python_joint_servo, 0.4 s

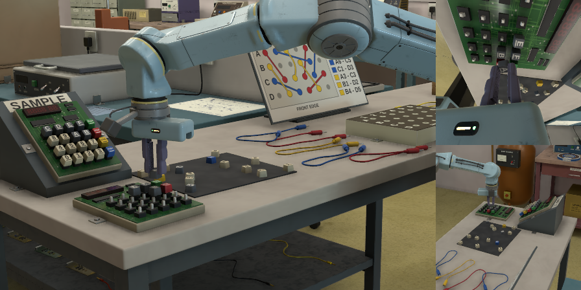R joints 22 68 -52 55 23 89 71, 576 -443 936, 1 0 -100, 33 -95 0, 15. Torso joints 542. Camera 1334 548 1259, -66 -71 -23, -73 68 -2
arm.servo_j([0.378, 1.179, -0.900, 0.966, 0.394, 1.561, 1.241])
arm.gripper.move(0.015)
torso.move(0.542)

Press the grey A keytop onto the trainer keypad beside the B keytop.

arm.servo_j([0.376, 1.260, -0.972, 0.823, 0.437, 1.651, 1.610])
arm.gripper.move(0.000)
